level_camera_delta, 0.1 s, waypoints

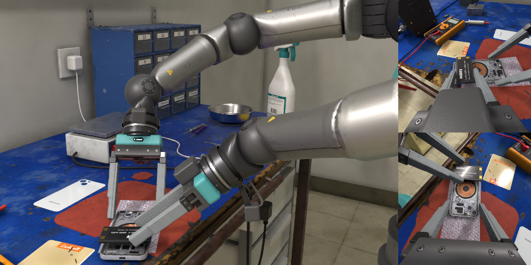R -107 348 668, -1 82 -57, -100 0 1, 70. L -86 329 581, -78 62 -1, -1 0 100, 43. Camera 367, 0 29 96, 100 -1 0

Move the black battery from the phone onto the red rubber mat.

R500502500501500500490 L500494500500500500494
